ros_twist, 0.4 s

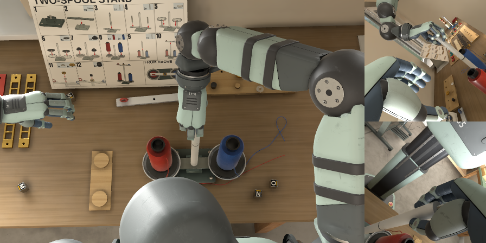R 372 1 1108, -1 0 -100, -99 12 1, 12, tips 12 27 104, 20 52 105, 4 50 105, -8 34 52. L 382 283 1136, 9 -42 -91, -18 89 -42, 45, tips 13 -11 105, 18 -68 106, 3 -68 106, -10 -69 102. Base. Camera 77 30 1935, 35 0 -94, -3 -100 -1

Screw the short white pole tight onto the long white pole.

right_twist: {linear: {x: 0.000, y: -0.002, z: -0.001}, angular: {x: -0.01, y: -0.01, z: -1.75}}
right_gripper: {position: 0.000}
right_thumb: {thumb_x: -0.001, thumb_y: -0.013, thumb_z: 0.004}
right_index: {index_x: 0.002, index_y: 0.006, index_z: 0.002}
right_middle: {middle_x: 0.003, middle_y: 0.005, middle_z: 0.003}
right_ring: {ring_x: 0.000, ring_y: 0.000, ring_z: -0.007}
left_twist: {linear: {x: 0.001, y: -0.002, z: 0.000}, angular: {x: 0.00, y: 0.00, z: 0.00}}
left_gripper: {position: 0.045}
left_thumb: {thumb_x: 0.000, thumb_y: 0.000, thumb_z: 0.000}
left_index: {index_x: 0.000, index_y: 0.000, index_z: 0.000}
left_middle: {middle_x: 0.000, middle_y: 0.000, middle_z: 0.000}
left_ring: {ring_x: 0.000, ring_y: 0.000, ring_z: 0.000}
cmd_vel: {linear: {x: 0.000, y: 0.000}, angular: {z: 0.000}}
